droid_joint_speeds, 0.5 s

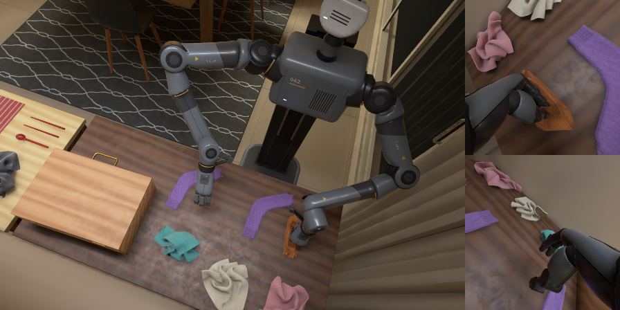R joints 74 82 -124 119 -5 -31 111, 491 -247 917, 3 0 -100, 98 18 3, 60, tips 17 8 123, 27 85 125, 6 85 124, -16 85 121. L joints 36 49 -65 101 50 -71 55, 475 157 840, -52 3 -85, -85 6 52, 0, tips 14 -36 124, 24 -51 125, 6 -52 125, -13 -47 121. Torso joints 771. Base. Camera 861 -95 2074, -45 -9 -89, -34 94 8

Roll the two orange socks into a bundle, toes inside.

[-0.01, 0.01, 0.01, 0.00, 0.01, -0.01, 0.02, 0.37, 0.000, 0.000, 0.000, 0.000, 0.000, 0.000, 0.000, 0.000, 0.000, 0.000, 0.000, 0.000, 0.02, -0.05, 0.00, -0.09, 0.04, -0.02, 0.00, 1.00, 0.000, 0.000, 0.000, 0.000, 0.000, 0.000, 0.000, 0.000, 0.000, 0.000, 0.000, 0.000, 0.000, 0.000, 0.000, 0.000]
